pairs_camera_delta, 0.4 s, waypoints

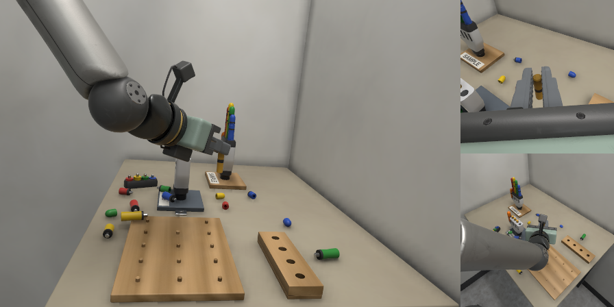R -19 -11 639, 59 25 77, 75 20 -63, 10. Base. Camera 281, 10 -97 -20

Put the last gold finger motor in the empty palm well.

position x=-71 y=-46 z=+80 rotation rx=+0.6 ry=-5.8 rz=-0.8 grip=-10 | base forward=+0 left=+0 turn_left=+0.0
